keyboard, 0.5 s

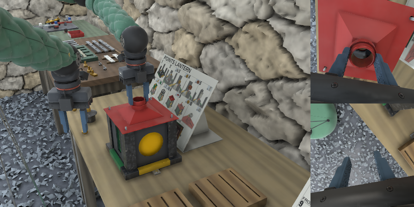R -249 427 744, 0 100 0, 100 0 -5, 45. L -74 426 926, 0 100 0, 90 0 44, 47. Camera 660, -2 43 90, 100 4 0

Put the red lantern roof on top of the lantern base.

R> a7 f5 w21 q2 L> f3 z13
